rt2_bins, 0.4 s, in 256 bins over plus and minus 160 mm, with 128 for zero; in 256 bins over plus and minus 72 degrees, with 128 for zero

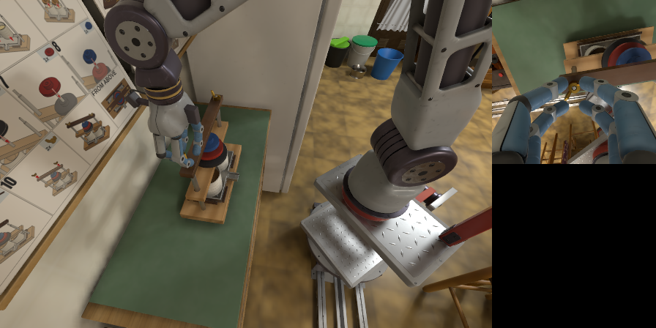R 693 -249 314, 0 0 -100, -75 -66 0, 14, tips 19 -15 146, 18 15 147, -18 14 147, -18 -15 146. Base. Camera 742 97 688, -31 -53 -79, -86 51 0

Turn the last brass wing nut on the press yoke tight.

0 128 128 128 128 128 218 228 128 128 128 128 128 128 128 128 128 128 128 128 128 128 128
